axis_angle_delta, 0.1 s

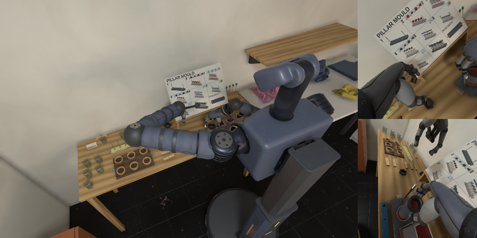R 448 40 126, -3 15 -99, 64 76 10, 46, tips 15 16 124, 24 77 125, 6 77 125, -10 43 56, -22 42 51. L 502 215 228, -1 -8 -100, -97 25 -1, 58, tips 15 -11 124, 24 -83 126, 6 -83 125, -10 -40 66, -21 -39 60. Base. Camera -286 486 1097, 66 -20 -72, -37 -93 -8

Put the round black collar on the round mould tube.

right position: 0.0 -0.1 -0.1; rotation: -0.30 0.94 -0.13 0.1; gripper: 5.2; thumb: 0.0 -0.3 0.0; index: 0.0 0.4 0.0; middle: 0.0 0.4 0.0; ring: 0.0 0.0 0.0; little: 0.1 0.0 0.0
left position: 5.3 2.1 0.6; rotation: -0.25 -0.04 0.97 13.8; gripper: 5.8; thumb: 0.0 0.0 0.0; index: 0.0 0.0 0.0; middle: 0.0 0.0 0.0; ring: 0.0 0.0 0.0; little: 0.0 0.0 0.0
base: 0.0 0.0 0.0
